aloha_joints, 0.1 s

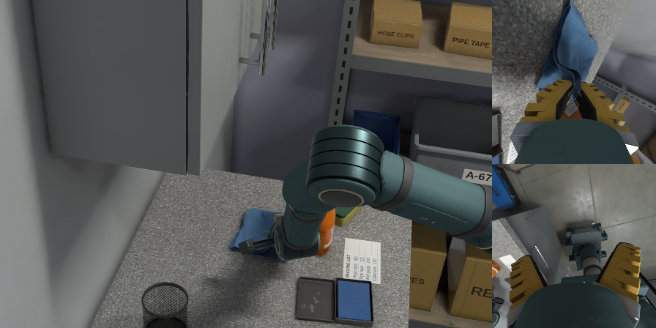R joints -43 37 -9 104 -14 52 44, 459 75 249, 0 0 -100, 0 -100 0, 87. L joints 127 43 50 122 110 21 -95, 221 619 58, 72 29 -63, 55 30 78, 1. Torso joints 185. Camera -905 384 1058, 78 22 -59, 31 -95 5
[2.219, 0.744, 0.864, 2.133, 1.920, 0.369, -1.655, 0.01, -0.745, 0.639, -0.164, 1.812, -0.240, 0.913, 0.771, 1.00, 0.185]

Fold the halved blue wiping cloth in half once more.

[2.181, 0.718, 0.815, 2.154, 2.041, 0.400, -1.734, 0.01, -0.745, 0.638, -0.164, 1.812, -0.240, 0.913, 0.771, 1.00, 0.185]
